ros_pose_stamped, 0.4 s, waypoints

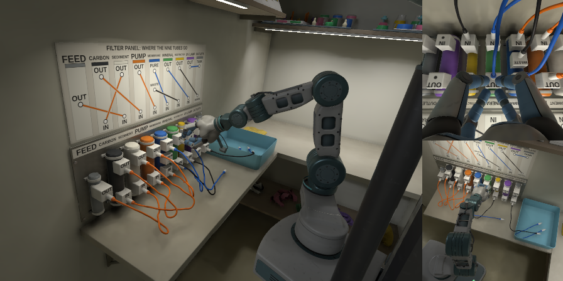R 625 61 1069, 80 23 -55, 18 79 59, 22, tips 0 -22 157, 20 0 157, 0 19 157, -20 0 157. Base. Camera -101 664 1472, 64 -65 -40, -68 -72 8
pose: {position: {x: 0.6247, y: 0.0607, z: 1.0689}, orientation: {x: 0.221, y: 0.853, z: 0.240, w: 0.407}}
gripper: {position: 0.0219}
thumb: {thumb_x: 0.0000, thumb_y: -0.0216, thumb_z: 0.1572}
index: {index_x: 0.0205, index_y: 0.0000, index_z: 0.1570}
middle: {middle_x: 0.0000, middle_y: 0.0192, middle_z: 0.1569}
ring: {ring_x: -0.0197, ring_y: 0.0000, ring_z: 0.1566}
base: {forward: 0.0000, left: 0.0000, turn_left: 0.000}

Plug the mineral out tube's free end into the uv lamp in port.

pose: {position: {x: 0.6058, y: 0.0040, z: 1.0792}, orientation: {x: 0.265, y: 0.875, z: 0.204, w: 0.350}}
gripper: {position: 0.0000}
thumb: {thumb_x: 0.0000, thumb_y: -0.0079, thumb_z: 0.1507}
index: {index_x: 0.0010, index_y: 0.0000, index_z: 0.1473}
middle: {middle_x: 0.0000, middle_y: 0.0000, middle_z: 0.1470}
ring: {ring_x: -0.0002, ring_y: 0.0000, ring_z: 0.1472}
base: {forward: -0.0001, left: 0.0000, turn_left: -0.001}
